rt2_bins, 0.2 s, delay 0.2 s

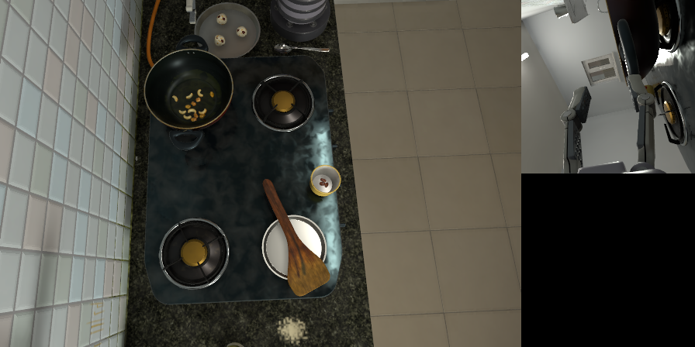R 341 -136 215, 71 70 0, -1 0 -100, 39. Camera 734 486 1083, -20 -18 -96, -68 74 0

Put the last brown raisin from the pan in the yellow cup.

0 128 128 128 128 127 128 148
